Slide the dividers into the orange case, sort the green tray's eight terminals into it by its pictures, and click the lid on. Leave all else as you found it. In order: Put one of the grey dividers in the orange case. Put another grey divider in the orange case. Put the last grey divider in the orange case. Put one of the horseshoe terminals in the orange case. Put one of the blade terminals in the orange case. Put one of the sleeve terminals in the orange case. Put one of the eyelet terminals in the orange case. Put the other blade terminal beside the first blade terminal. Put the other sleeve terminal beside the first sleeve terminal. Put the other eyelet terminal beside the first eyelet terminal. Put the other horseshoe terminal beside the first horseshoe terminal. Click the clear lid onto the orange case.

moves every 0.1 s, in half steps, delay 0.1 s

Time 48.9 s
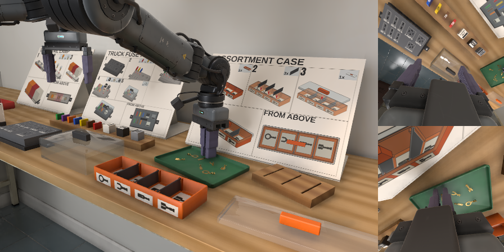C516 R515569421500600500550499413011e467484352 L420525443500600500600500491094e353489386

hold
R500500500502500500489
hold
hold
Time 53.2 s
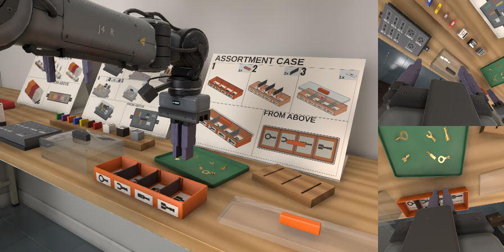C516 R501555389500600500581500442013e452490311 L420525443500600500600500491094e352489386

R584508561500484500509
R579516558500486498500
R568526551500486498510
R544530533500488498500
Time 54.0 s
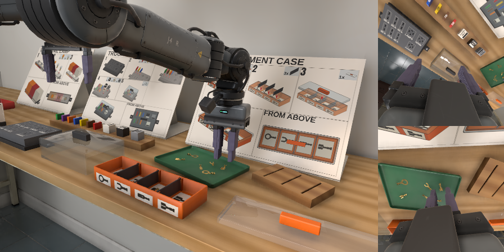C516 R523563405500600500590500456023e467488337 L420525443500600500600500491094e352489386

R500500500
R500502500500500500492
R500508500
R500516500
R500520500500498500500
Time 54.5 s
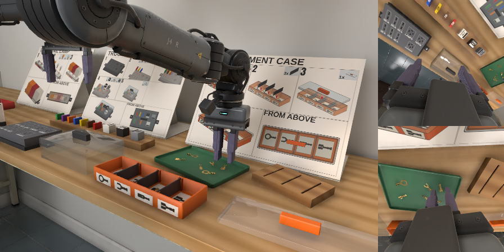C516 R523565405500600500590500456015e467488337 L420525443500600500600500491094e353489386

R500520502
R500518502
R500514500
hold
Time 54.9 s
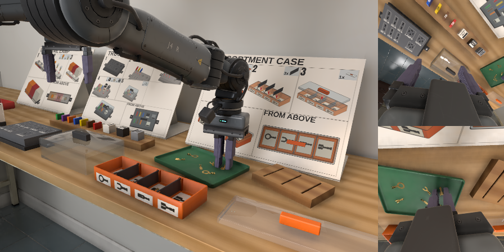C516 R523569405500600500590500457015e468488339 L420525443500600500600500491094e353489386

hold
R500500500500500500485
hold
hold
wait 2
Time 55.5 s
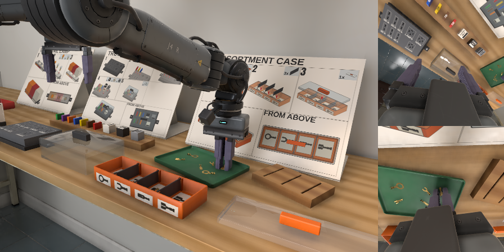C516 R523569405500600500590500457009e468488339 L420525443500600500600500491094e353489386

hold
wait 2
R502488500500496500500
R500472498500490500500
R496454493500480500500
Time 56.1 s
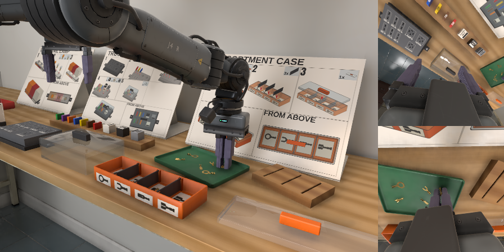C516 R523567405500600500591500459008e468488339 L420525443500600500600500491094e353489386

R489442485500472500500
R481448469500468500500
R470462452500466500500
R460478435500464500500
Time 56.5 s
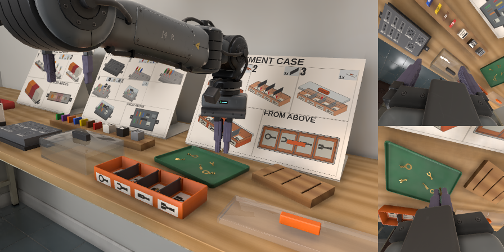C516 R520556400501600500598499480008e465490331 L420525443500600500600500491094e353489386

R452492425500464502500
R447500420500464502500
R447502418500464500500
R449504418498464500500
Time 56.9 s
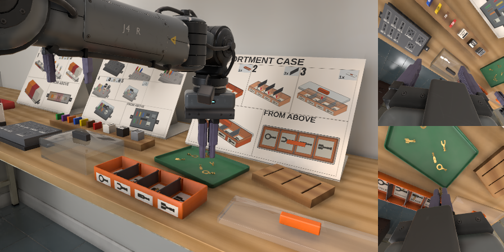C516 R510554384500600501600500507008e454490316 L420525443500600500600500491094e353489386

R452506423498466500500
R464522442500474500500
R476540462500484502500
R488552483
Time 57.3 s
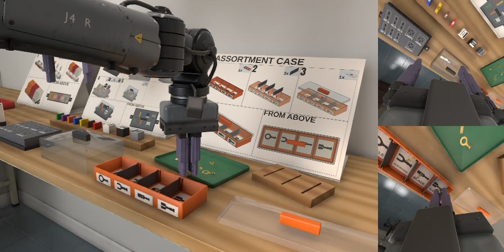C516 R501558369501600500596499529008e443487302 L420525443500600500600500491094e353489386

R495558495
R500546500
R502528500500500498510
R500514500500500498507
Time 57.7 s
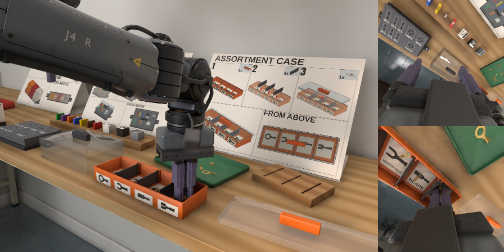C516 R500568368500600500595500531008e444487301 L420525443500600500600500491094e353489386

hold
hold
hold
R500500500
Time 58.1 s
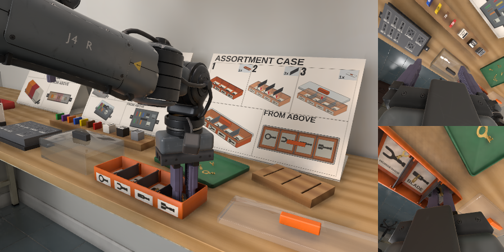C516 R499569368501600500595499531015e445487300 L420525443500600500600500491094e353489386

hold
hold
hold
R500486500
R500472500500498500500
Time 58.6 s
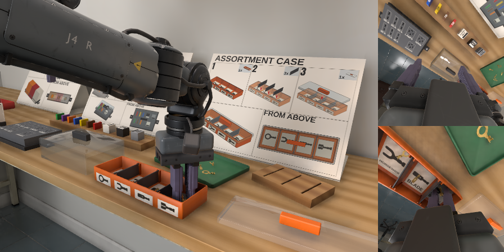C516 R500569368501600500595499531015e445487301 L420525443500600500600500491094e353489386

R501454502500492500500
R505440505500486500503
R512448517500476500500
R519466531500468502505
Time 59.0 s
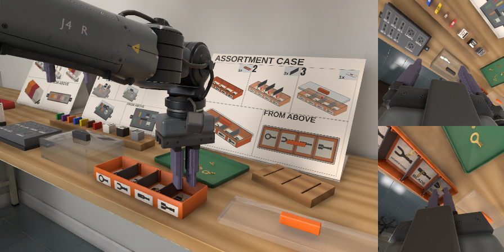C516 R500560368501600500593499536015e443487300 L420525443500600500600500491094e353489386

R530484548500466502500
R537498560500466500503
R543504563500466500500
R543506563500466500500
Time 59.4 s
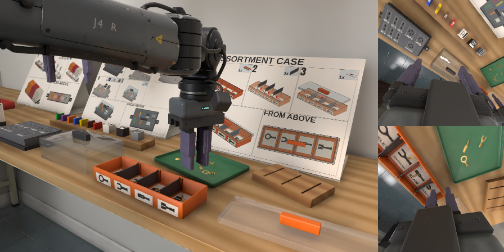C516 R506555378500600500581500558023e449489309 L420525443500600500600500491094e352489386

R540512565500466500500
R539516561500466500504
R530522546500468500500
R520528529500470498500
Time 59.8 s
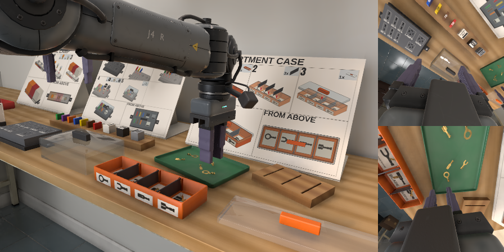C516 R515558392500600500563500577027e461490321 L420525443500600500600500491094e352489386

R509524514502478499500
R503516505502488500500e503500505
R501508502500494500500
R500502502500498500500
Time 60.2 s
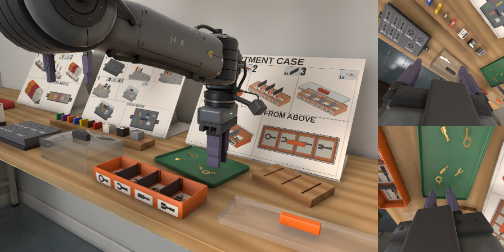C516 R518563396500600500549500587027e467490324 L420525443500600500600500491094e352489386

hold
hold
R499510498500502500485
R497518497500504500500
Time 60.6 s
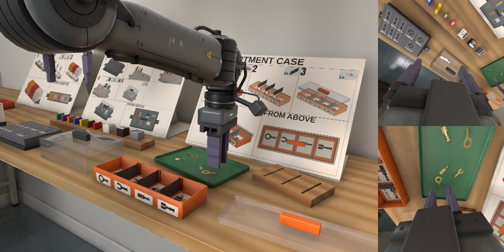C516 R518563396500600500549500587027e467490325 L420525443500600500600500491094e353489386

R497522497500504500500
R498522500
R500518500500502500500
R500512500
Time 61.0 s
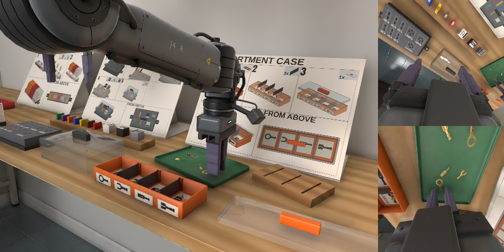C516 R517568396500600500551500586013e468490324 L420525443500600500600500491094e353489386

R500506500
hold
hold
R500500500500500500488
hold
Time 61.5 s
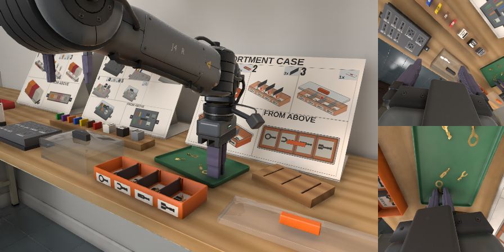C516 R517569396500600500551500586012e469490324 L420525443500600500600500491094e353489386

hold
hold
hold
hold
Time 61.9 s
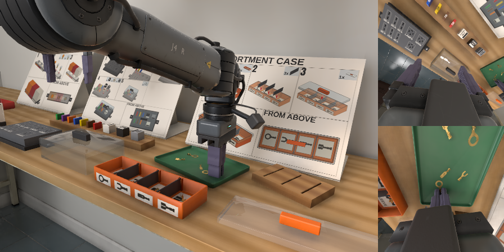C516 R517569396500600500551500586004e469490324 L420525443500600500600500491094e353489386

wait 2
R500486500500504500500
R498472500500512500500
R492454500500522500500
R482444500500530500500
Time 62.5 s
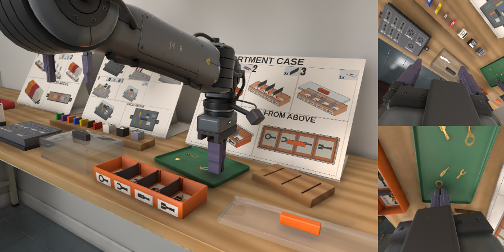C516 R517566396500600500555500584004e467490324 L420525443500600500600500491094e353489386

R466448498500536500500
R448462496500538500500
R429478496500538500500
R417492495500536502500
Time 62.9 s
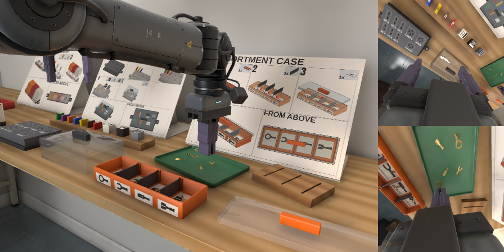C516 R510555395501600501574499567004e459491321 L420525443500600500600500491094e353489386

R411498495500536502500
R409500495500538500500
R409500495500538500500
R407500495500538502500
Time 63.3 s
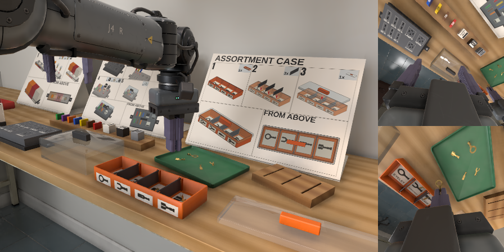C516 R491554394501600500590499543004e454490311 L420525443500600500600500491094e353489386

R409502495500536502500
R413504494500536500500
R429518496500530500500
R451534497500520500500
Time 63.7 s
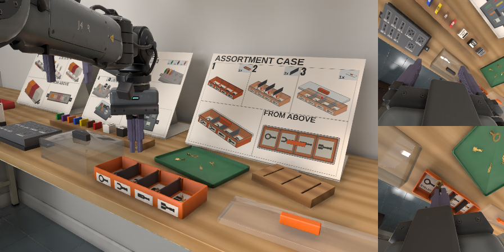C516 R471555393501600500599499516004e456489304 L420525443500600500600500491094e353489386

R473552500500510502500
R490560500
R496550501
R500532500500500498510
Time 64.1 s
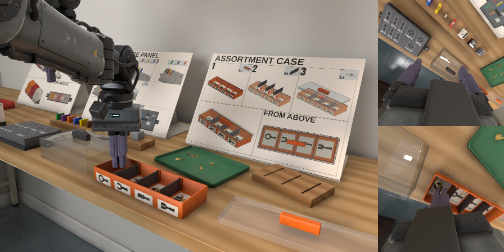C516 R464565392500600500600500506004e454489305 L420525443500600500600500491094e353489386

R502514500500500498507
R502504500502500500500
hold
hold
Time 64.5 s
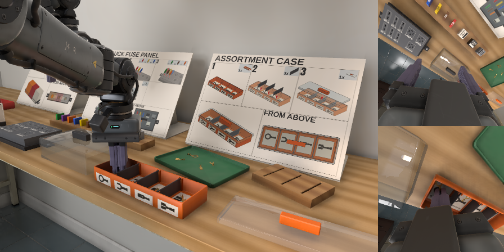C516 R464569393500600500600500506007e454489306 L420525443500600500600500491094e353489386

hold
hold
hold
hold
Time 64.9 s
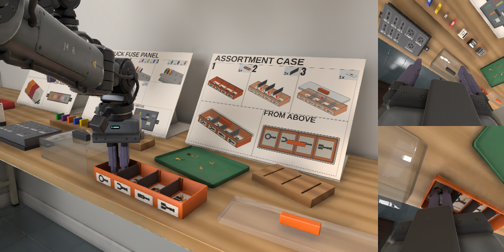C516 R464569392500600501600500506011e454489306 L420525443500600500600500491094e353489386

R500488500
R500472500
R502452500
R508438502498500500503
